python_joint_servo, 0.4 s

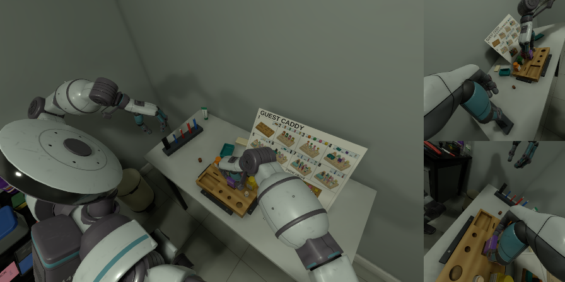R joints 135 70 -94 130 113 -58 -32, 538 -173 898, 0 0 -100, 7 100 0, 22, tips 21 27 153, 23 84 154, 9 55 79. L joints 153 78 -84 143 99 -73 34, 482 203 1053, 0 0 -100, -81 58 0, 38, tips 22 -29 153, 33 -87 155, 9 -87 155. Torso joints 278. Camera 221 -454 1634, 45 50 -74, 63 -76 -13
right.servo_j([2.348, 1.229, -1.646, 2.261, 1.971, -1.016, -0.559])
right.gripper.move(0.022)
right.move_thumb(0.021, 0.027, 0.153)
right.move_index(0.023, 0.084, 0.154)
right.move_middle(0.009, 0.055, 0.079)
left.servo_j([2.667, 1.363, -1.465, 2.491, 1.736, -1.270, 0.585])
left.gripper.move(0.038)
left.move_thumb(0.022, -0.029, 0.153)
left.move_index(0.033, -0.087, 0.155)
left.move_middle(0.009, -0.087, 0.155)
torso.move(0.278)

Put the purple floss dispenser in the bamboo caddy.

right.servo_j([2.343, 1.221, -1.653, 2.262, 1.947, -1.017, -0.535])
right.gripper.move(0.007)
right.move_thumb(0.022, 0.041, 0.150)
right.move_index(0.025, 0.072, 0.151)
left.move_middle(0.009, -0.088, 0.155)
